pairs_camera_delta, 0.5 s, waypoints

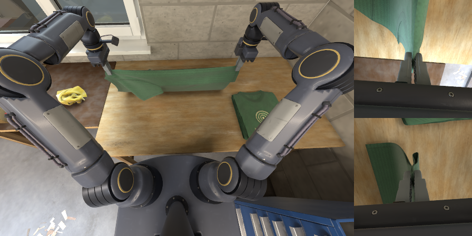R 303 -253 646, 0 48 88, 5 88 -48, 4. L -332 -228 633, 0 48 88, 4 87 -48, 4. Base. Head -2 61. Camera 1468, 0 -48 -88

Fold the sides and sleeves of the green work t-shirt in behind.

R: position x=+1 y=+10 z=+6 rotation rx=+0.2 ry=+0.0 rz=+0.0 grip=-4 | L: position x=-1 y=+9 z=+5 rotation rx=+0.4 ry=+0.0 rz=+0.0 grip=-4
